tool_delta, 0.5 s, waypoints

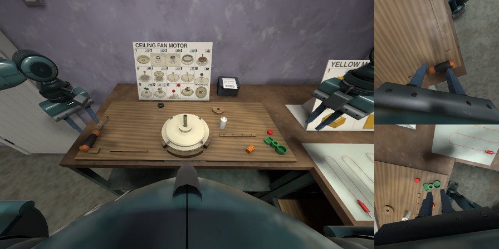R 399 284 262, 0 100 0, 41 0 -91, 20. L -362 337 304, 0 100 0, -58 0 -81, 48. Base. Head 0 48. Camera 463, 0 74 67, 100 0 0

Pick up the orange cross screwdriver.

R500500500500501501500 L461501528501499593500 B500500500 E495495
